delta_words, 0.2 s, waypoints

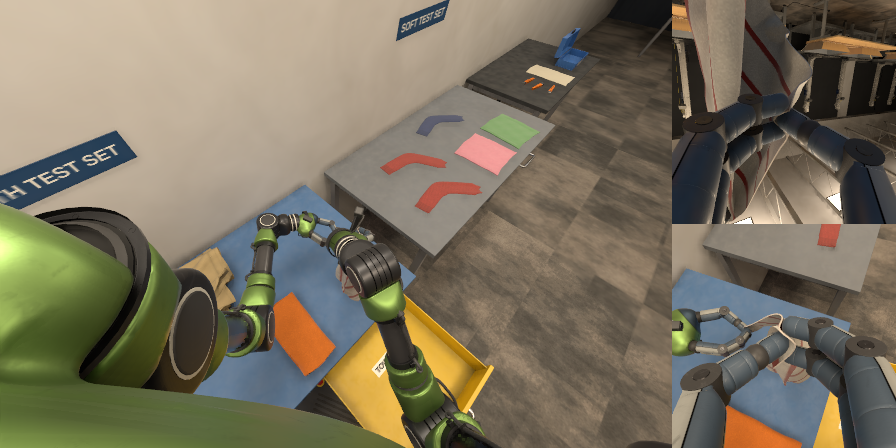R 55 560 359, 26 70 67, 93 -2 -35, 0, tips 0 -5 141, 12 8 145, -12 4 143. L 5 746 463, 91 23 -33, 35 -3 94, 0, tips 0 3 142, 12 -5 144, -12 -4 144. Base. Head 20 55. Camera 1823, 0 82 57, 100 0 0

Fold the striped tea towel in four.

R left 2 down 3 near 8 tipnear 1 ccw 5t500521487i500481490m500484491 L left 14 up 5 away 2 tipaway 2 cw 2 tipleft 3t500480487i500518491m500516491 B500500500
